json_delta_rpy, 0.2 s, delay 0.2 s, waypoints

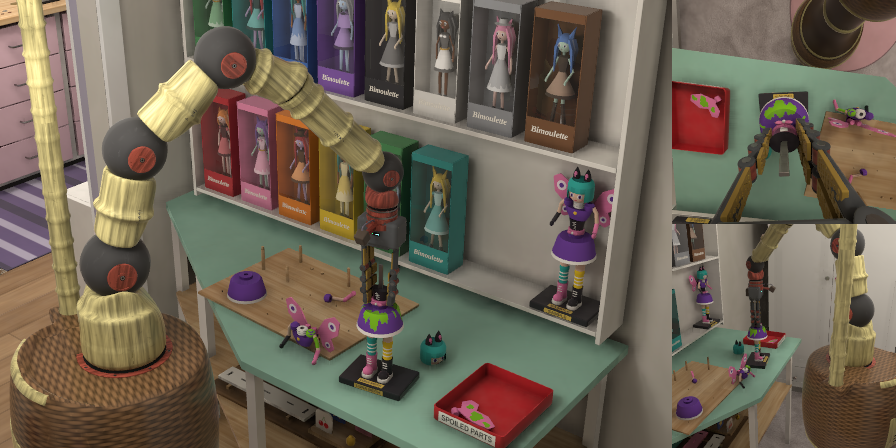R 577 -31 1003, -1 0 -100, -56 83 0, 36. Base. Camera -323 -1654 2064, 40 81 -44, 90 -44 -1

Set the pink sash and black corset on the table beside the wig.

{"arm": {"position": {"x": 0.8, "y": -0.2, "z": 8.4}, "rotation": {"roll": 0.2, "pitch": 0.0, "yaw": 0.7}, "grip": 0.25}, "base": {"forward": -0.1, "left": 0.1, "turn_left": 0.0}}
